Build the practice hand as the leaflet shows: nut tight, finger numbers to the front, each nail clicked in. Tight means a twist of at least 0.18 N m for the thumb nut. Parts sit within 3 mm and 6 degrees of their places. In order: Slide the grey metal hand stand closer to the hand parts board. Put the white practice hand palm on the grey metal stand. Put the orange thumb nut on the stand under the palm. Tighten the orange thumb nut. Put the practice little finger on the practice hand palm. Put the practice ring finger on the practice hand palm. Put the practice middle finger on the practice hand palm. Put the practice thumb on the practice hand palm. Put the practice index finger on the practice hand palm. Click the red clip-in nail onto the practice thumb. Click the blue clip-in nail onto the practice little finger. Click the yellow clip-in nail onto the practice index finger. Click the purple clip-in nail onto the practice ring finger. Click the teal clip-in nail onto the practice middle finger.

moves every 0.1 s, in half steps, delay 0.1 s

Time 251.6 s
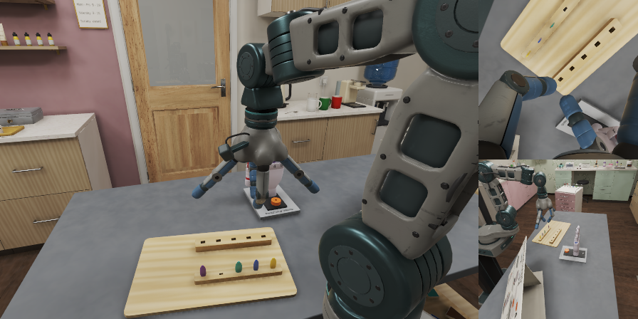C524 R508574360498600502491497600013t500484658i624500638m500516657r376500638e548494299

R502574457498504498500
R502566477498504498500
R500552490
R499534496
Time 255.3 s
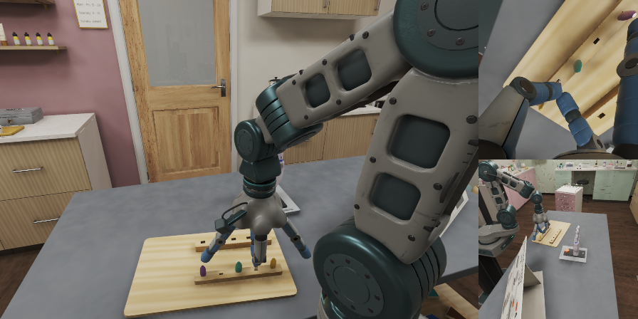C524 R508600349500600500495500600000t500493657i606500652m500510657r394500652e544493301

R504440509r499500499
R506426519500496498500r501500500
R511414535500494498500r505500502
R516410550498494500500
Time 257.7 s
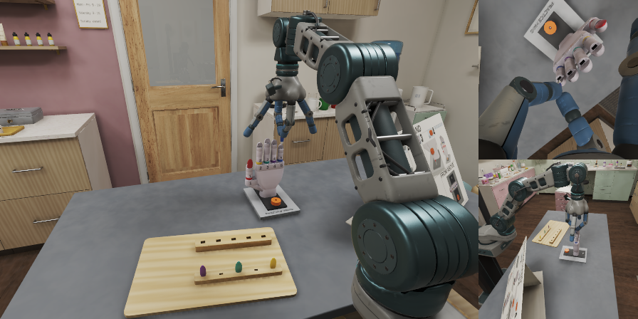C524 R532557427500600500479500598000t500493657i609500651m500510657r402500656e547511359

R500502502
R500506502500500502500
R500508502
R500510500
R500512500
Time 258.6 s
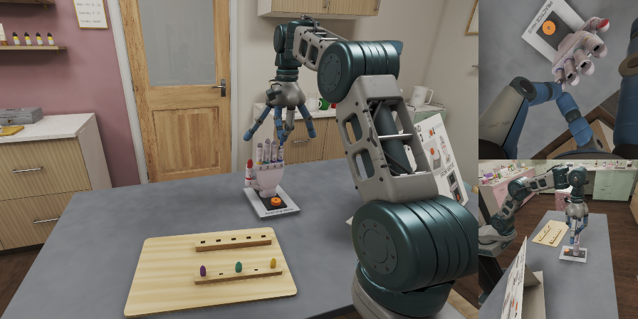C524 R532561427500600500479500598000t500493657i609500651m500510657r402500656e547510358

R500508500
R500508500
R500508498
hold
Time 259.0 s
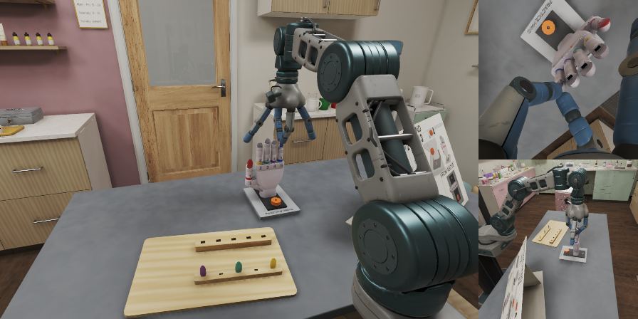C524 R532562427500600500479500598000t500493657i609500651m500510657r402500656e547510358

hold
Rm500479487
R500504502
R500508500
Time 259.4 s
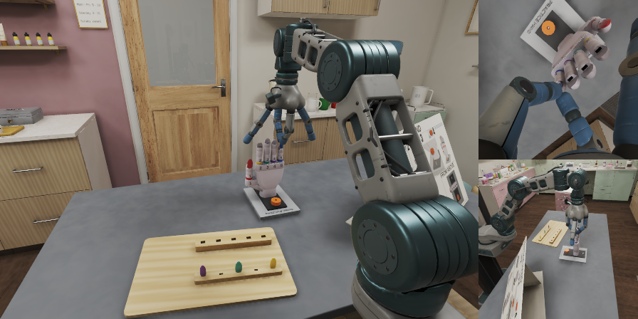C524 R531563427500600500479500598000t500493657i609500651m500510657r402500656e547510357

R500510500
R500512500
R500514502e490504500
R500518502e486506501
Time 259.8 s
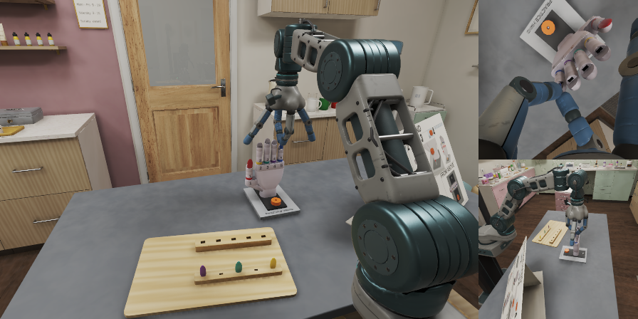C524 R532564427500600501479499598000t500493657i609500651m500509656r402500656e546509357

Re488504500
R500516500
hold
hold
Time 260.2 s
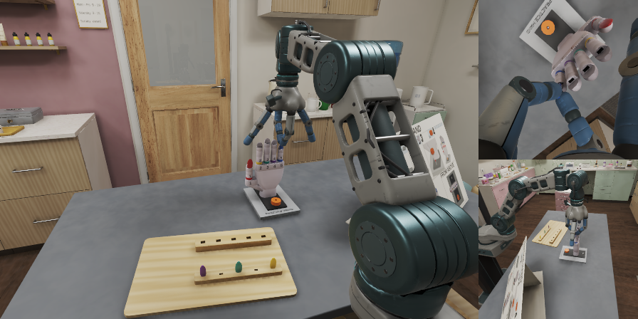C524 R532564427499600501479499598000t500493657i609500651m500509656r402500656e545510357

R499508504t500510495m500483490e511500504
R499502504t500504498m500493496e522498506
R500500502t500499500m500501500e517500505
Rt500497500m500503500
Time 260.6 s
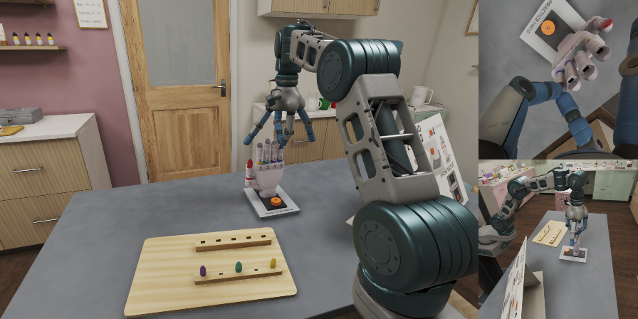C524 R532564427500600501479499598000t500492657i609500651m500509656r402500656e547509357

R498494502t500496500m500504500
R498484500t500496500m500504500
R500468492t500496500i503500498m500502500r495500498
R496458480t500497500i507500495r485500492
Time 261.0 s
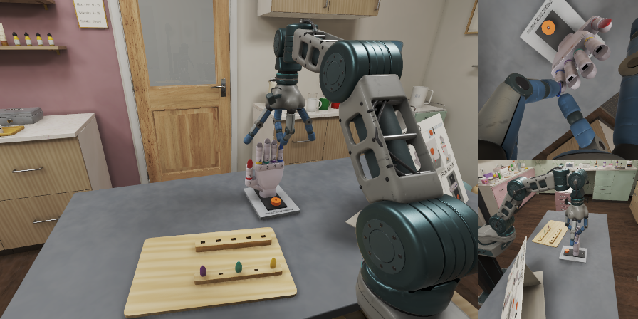C524 R532562427499600500479500598007t500488657i609500651m500514657r402500656e548510358

R491456457500502500500t500498500m500501500r485500491
R486460431i506500495m500501501r489500493
R483466407500502500500i506500495m500501501r488500490
R483476395i507500494m500501501
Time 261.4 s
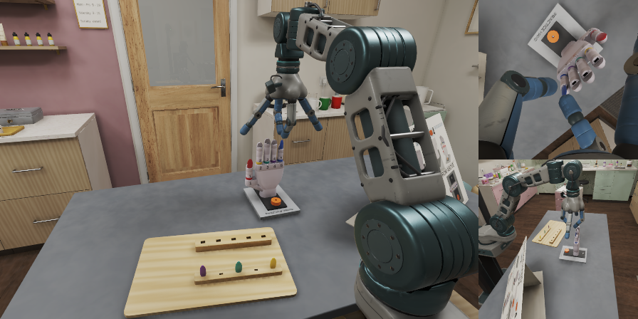C524 R530554419499600501480499598011t500485657i615500646m500515657r388500648e548504350

R482486389498502498500t500499500i507500494r492500493
R480490388r495500496
R480496388498502498500r497500497
R480502390
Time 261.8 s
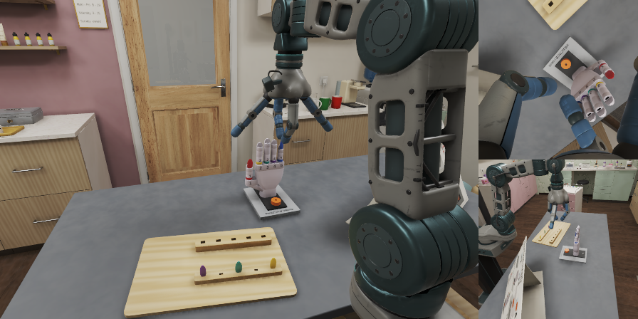C524 R526550396500600501481499598013t500484657i623500639m500516658r378500640e550495328

R480512390498502500500i501500499
R480522392498502500500
R482538398498504500500
R481554406
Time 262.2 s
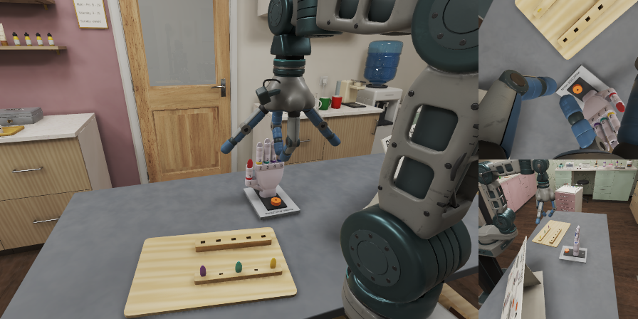C524 R522553373500600501483499598013t500484657i624500638m500516658r376500638e554494308

R484574420498502500500
R487586433498502500500
R492596451498502500500e513508481
R493600465498502500500
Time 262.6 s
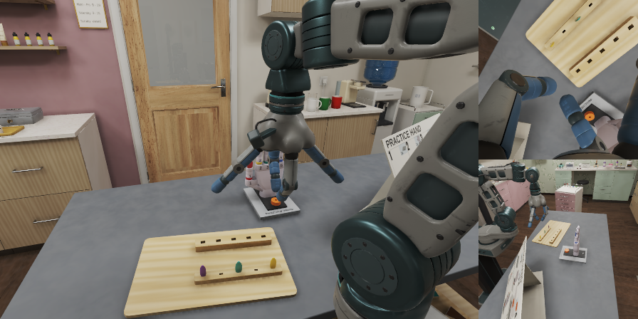C524 R519568356500600501485499599013t500484657i624500638m500516658r376500638e558496295

R498592478
R498580488500502500500
R499564494
R500548498
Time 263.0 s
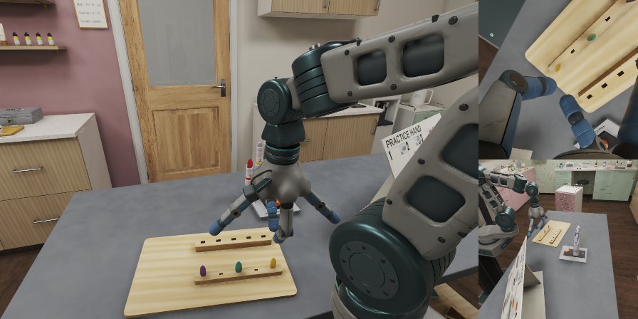C524 R518587350500600500486500599013t500484657i624500638m500516658r376500638e558496296

R502524500
hold
hold
R500500500
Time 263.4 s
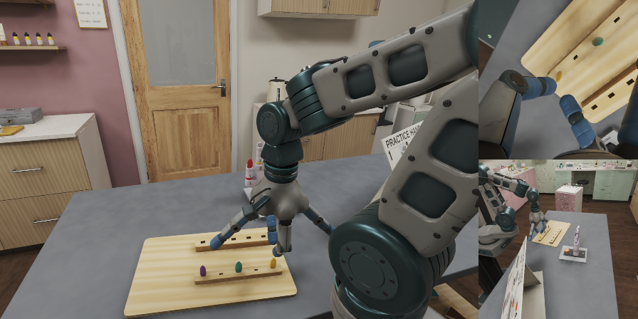C524 R518593350500600500487500599013t500484657i624500638m500516658r376500638e556495298

hold
R500508500
R498520500e509496525
R498530500e525494552
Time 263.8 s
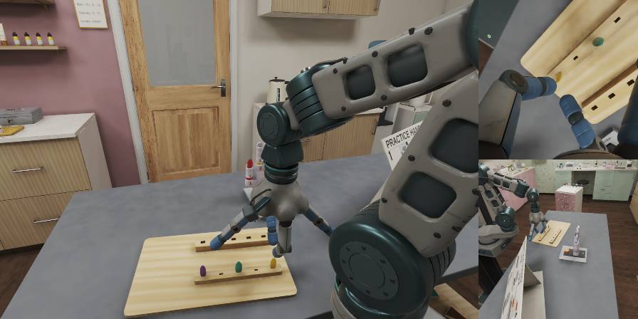C524 R518595350500600500487500599013t500484657i624500638m500516658r376500638e556495299

R500534500e528492560
R502532500498500502500e518494549
R500526498e507496535
R500516500e504498520
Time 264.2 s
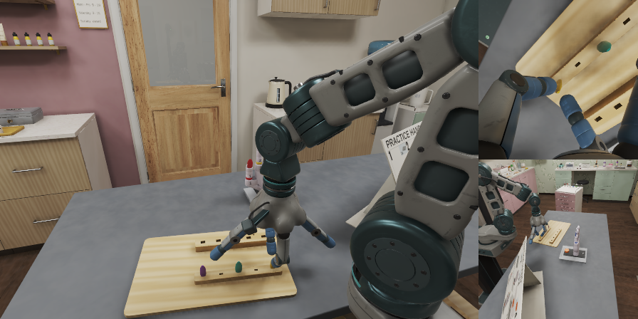C524 R517601350500600500487500599013t500484657i624500638m500516658r376500638e560494309

hold
R500502500
hold
Rt500504501m500495500
hold
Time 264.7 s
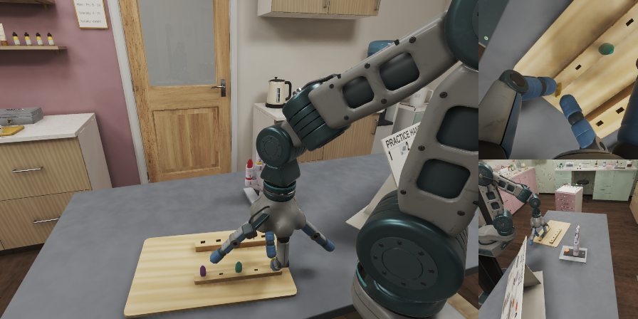C524 R517603350500600500487500599013t500484657i624500638m500516658r376500638e560493312

Rt500505500m500494500
Rt500506500m500494500
Rt500506500m500494500
Rt500503498m500495497
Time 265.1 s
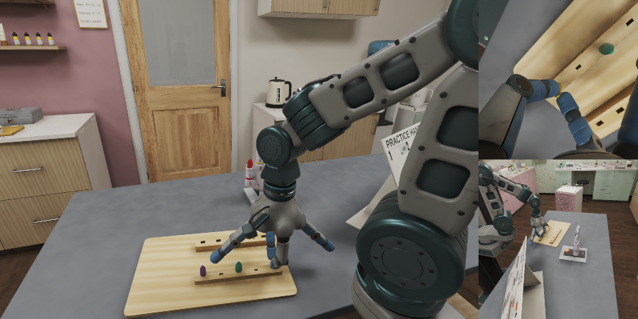C524 R517603350500600500487500599002t500489658i624500638m500510658r376500638e560493312

Rt500507495i496500504m500487492r502500502
Rt500512491i493500506m500480486r506500505
Rt500513491m500479486r507500506
Rt500514492i493500505r507500506
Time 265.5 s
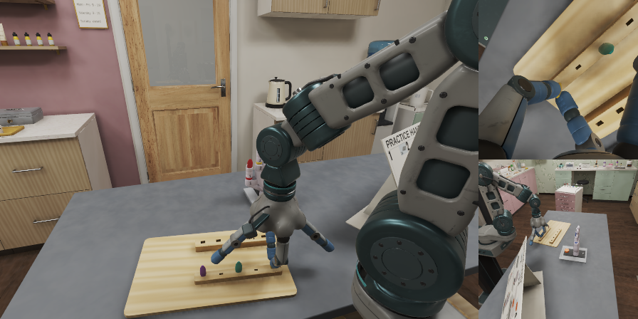C524 R517603350500600500487500599000t500491657i621500641m500508657r378500640e560493312

Ri493500505r507500505
Rt500513493i493500505r507500505
Ri493500505r507500505
R500498500i493500505r507500505
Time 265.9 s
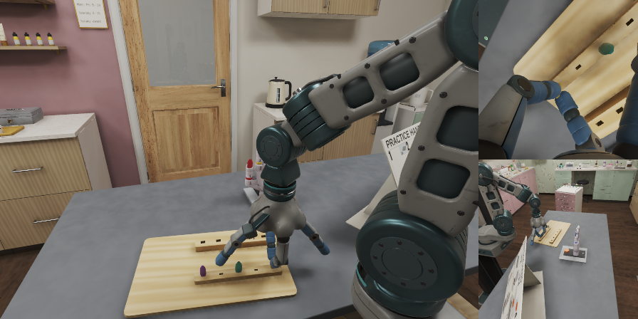C524 R517603350500600500487500599000t500491657i613500647m500508657r387500647e560493312

R500492500i493500504r507500504
R500486500i493500504r503500502e514500499
R500480500e520502500
R502472500i495500503r503500501e522502496
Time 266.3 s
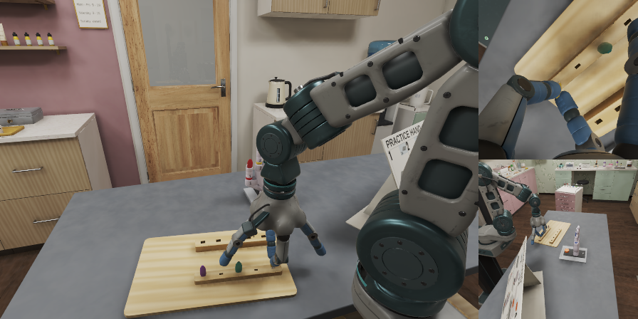C524 R517601350500600500487500599000t500491657i604500653m500508657r395500652e561493312

R500462502i496500502r501500500
R498452502500498500500r502500501
R500436510r504500502
R500422518500496498500
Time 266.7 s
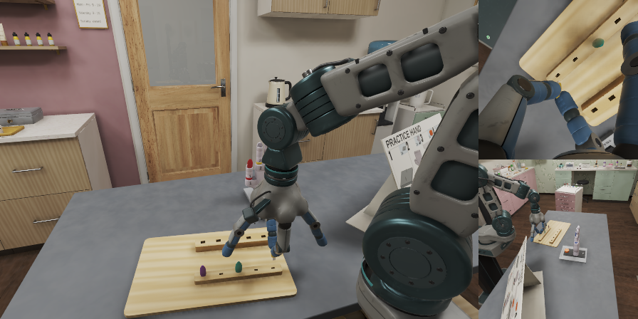C524 R517594350499600500486500599000t500491657i599500655m500508657r396500653e566494309

R498414533500496498500i499500500
R497410547500496500500r503500501
R499416566500494500500
R499424578500494498500
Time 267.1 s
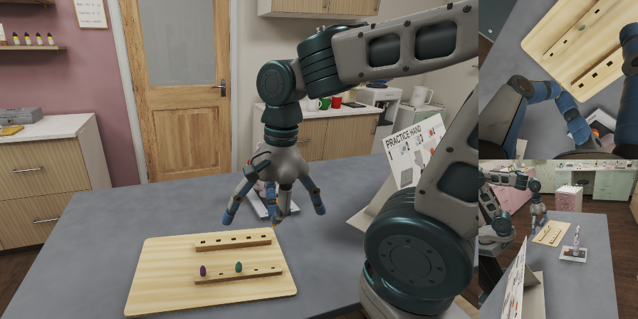C524 R517576356499600500483499599000t500491657i598500656m500508657r401500655e568494308

R497438588500494498500
R495448597500496500500
R496458603500496500500
R497466607500494500500
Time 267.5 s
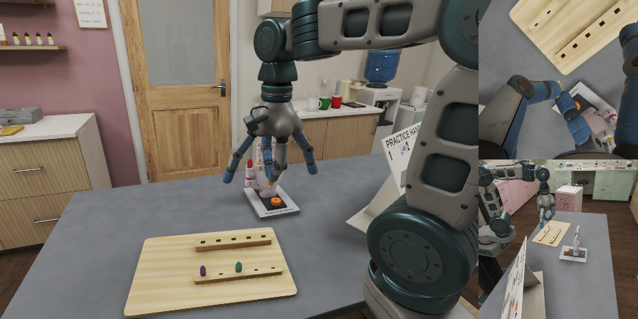C524 R517562374500600500479500598000t500491657i598500656m500508657r402500655e561493317

R495476607
R495480607502496500500
R494486603502496500500e444528577
R495492595502496500500e440534569
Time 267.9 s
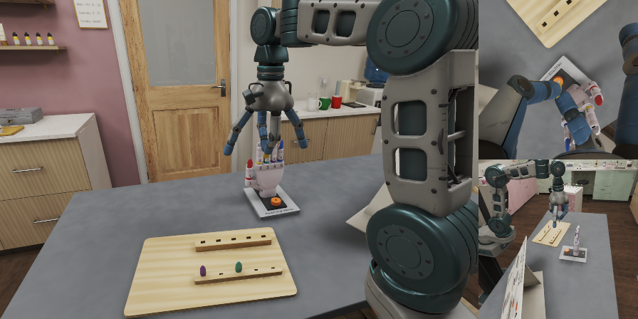C524 R516556396500600499476501597000t500491657i598500656m500508657r402500655e552497334

R493494587502496502500e453542573
R497494584e467550580
R501498575502498500500e474554575
R499504557
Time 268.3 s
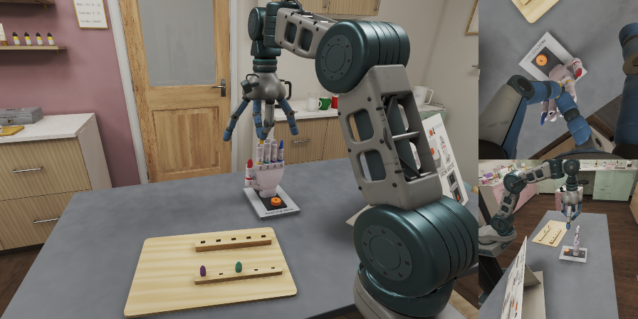C524 R515554414499600499474500596000t500491657i598500656m500508657r402500655e542505350

R496504533502498500500
R501502516
R501500506
hold
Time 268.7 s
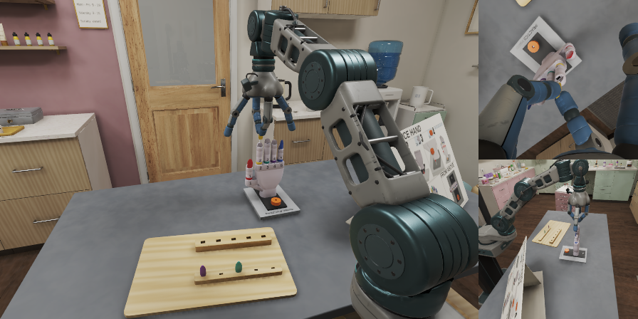C524 R515554422500600500472500596000t500491657i598500656m500508657r402500655e539513359

hold
R500502500
R500504500
R498506500
